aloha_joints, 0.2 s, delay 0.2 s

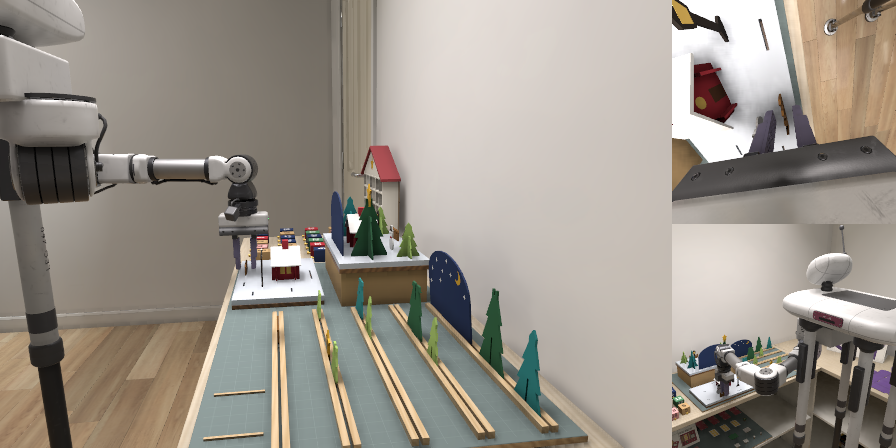R joints -111 87 92 122 93 89 80, 503 315 52, 0 0 -100, -100 1 0, 24. Torso joints 639. Base. Camera 571 -772 334, 13 98 -17, 99 -14 -1
[-1.943, 1.525, 1.613, 2.127, 1.629, 1.559, 1.394, 0.22, 0.639, 0.000, 0.000, 0.000]

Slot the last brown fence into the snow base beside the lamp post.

[-1.930, 1.604, 1.485, 2.145, 1.494, 1.624, 1.361, 0.22, 0.639, 0.000, 0.000, 0.000]
